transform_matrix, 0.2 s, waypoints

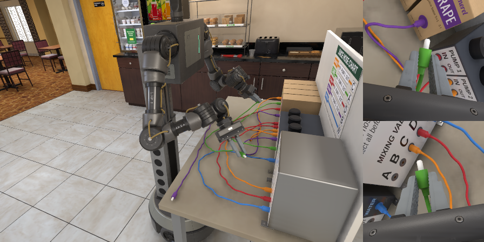R 460 -338 169, 59 -35 -73, -70 -67 -25, 17. L 461 220 173, 70 25 -66, 64 -62 45, 17. Base. Camera 561 -1073 715, -39 79 -47, 91 41 -7
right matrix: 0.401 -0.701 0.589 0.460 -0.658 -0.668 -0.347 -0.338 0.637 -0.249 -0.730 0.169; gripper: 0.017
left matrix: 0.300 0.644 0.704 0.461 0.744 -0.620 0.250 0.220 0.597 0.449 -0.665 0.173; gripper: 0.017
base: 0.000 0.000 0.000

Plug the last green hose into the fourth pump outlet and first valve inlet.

right matrix: 0.465 -0.623 0.629 0.481 -0.583 -0.750 -0.312 -0.331 0.666 -0.221 -0.712 0.175; gripper: 0.001
left matrix: 0.375 0.545 0.750 0.482 0.689 -0.705 0.168 0.164 0.621 0.454 -0.640 0.178; gripper: 0.000
